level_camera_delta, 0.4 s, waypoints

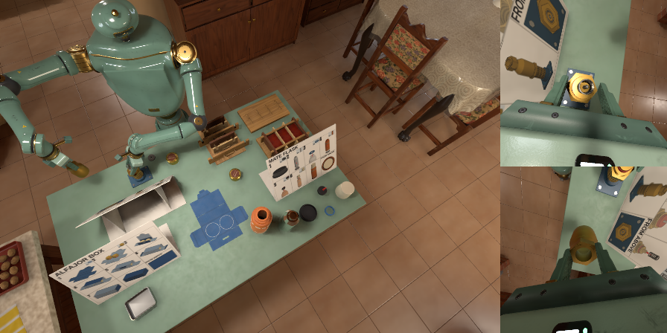R -796 1020 440, 0 100 1, 86 1 -51, 42. L -603 1168 490, -50 83 -27, -48 -1 88, 56. Base. Camera 1303, 2 92 40, 100 -2 0

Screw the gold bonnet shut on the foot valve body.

R500498500500500500490 L500475505500501500500 B500500500
